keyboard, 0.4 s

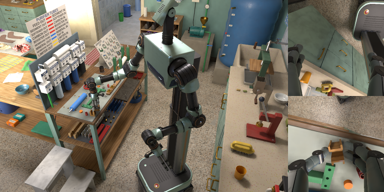R -400 1237 1432, 8 100 0, -6 1 -100, 29, tips 0 -23 146, 12 23 146, -12 23 146. L 111 1216 878, 40 92 0, -37 16 91, 126, tips 0 75 145, 12 -74 147, -12 -74 147. Base. Camera 1293, -1 62 78, 100 1 0

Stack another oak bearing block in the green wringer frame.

R> x19 thumb 0 4 -1 index 0 -2 0 middle 0 -1 0
